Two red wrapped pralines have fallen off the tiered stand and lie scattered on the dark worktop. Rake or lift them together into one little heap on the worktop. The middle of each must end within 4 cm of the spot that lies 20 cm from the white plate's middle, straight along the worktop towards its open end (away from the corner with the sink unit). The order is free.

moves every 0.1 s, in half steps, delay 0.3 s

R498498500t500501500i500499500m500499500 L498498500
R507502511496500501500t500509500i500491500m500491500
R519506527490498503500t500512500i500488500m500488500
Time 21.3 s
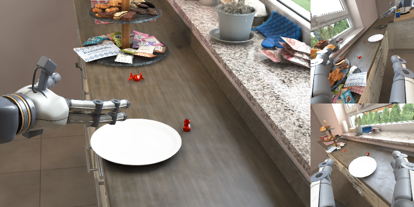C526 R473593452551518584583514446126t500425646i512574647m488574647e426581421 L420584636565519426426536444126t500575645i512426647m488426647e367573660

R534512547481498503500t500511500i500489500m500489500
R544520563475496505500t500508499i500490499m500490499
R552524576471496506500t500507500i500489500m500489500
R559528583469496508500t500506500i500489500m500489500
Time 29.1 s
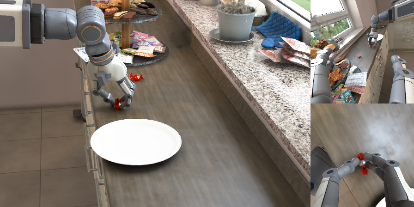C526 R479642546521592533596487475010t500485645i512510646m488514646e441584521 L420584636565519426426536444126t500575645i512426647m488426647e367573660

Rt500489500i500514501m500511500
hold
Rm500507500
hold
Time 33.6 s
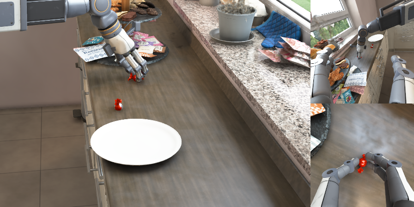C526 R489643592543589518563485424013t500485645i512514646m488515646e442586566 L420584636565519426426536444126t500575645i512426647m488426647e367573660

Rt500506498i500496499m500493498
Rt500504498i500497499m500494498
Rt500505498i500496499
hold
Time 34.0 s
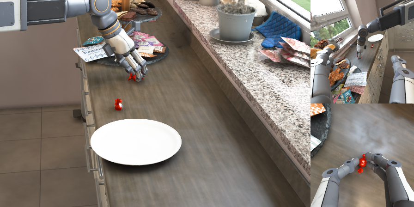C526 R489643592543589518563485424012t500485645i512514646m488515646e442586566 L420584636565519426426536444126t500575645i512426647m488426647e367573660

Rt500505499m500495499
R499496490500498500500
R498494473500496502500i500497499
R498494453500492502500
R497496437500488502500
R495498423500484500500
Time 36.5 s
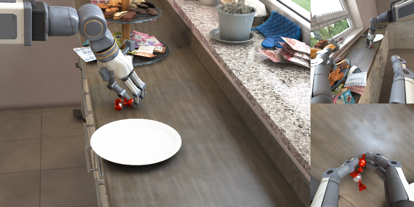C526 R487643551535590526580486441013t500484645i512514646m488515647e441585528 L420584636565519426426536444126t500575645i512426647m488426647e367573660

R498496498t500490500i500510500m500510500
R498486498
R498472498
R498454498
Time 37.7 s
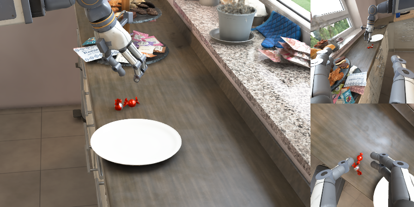C526 R486622549535590526580486441037t500472646i512526646m488527647e440569527 L420584636565519426426536444126t500575645i512426647m488426647e367573660

hold
hold
R498498500
hold
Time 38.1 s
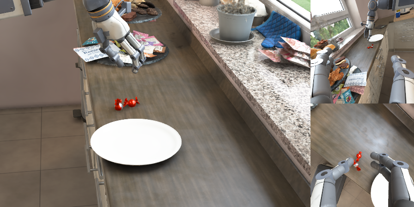C526 R485617548535590526580486441037t500472646i512526646m488527647e439565526 L420584636565519426426536444126t500575645i512426647m488426647e367573660

hold
hold
hold
hold
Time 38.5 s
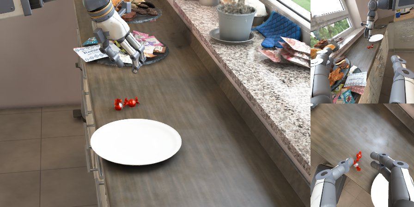C526 R485617548535590526580486441037t500472646i512526646m488527647e439566526 L420584636565519426426536444126t500575645i512426647m488426647e367573660

hold
hold
hold
hold
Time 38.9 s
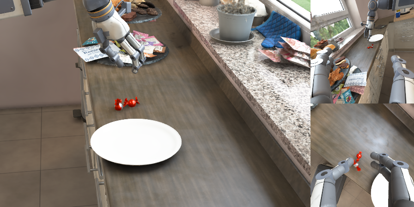C526 R485617548535590526580486441037t500472646i512526646m488527647e439566526 L420584636565519426426536444126t500575645i512426647m488426647e367573660

done
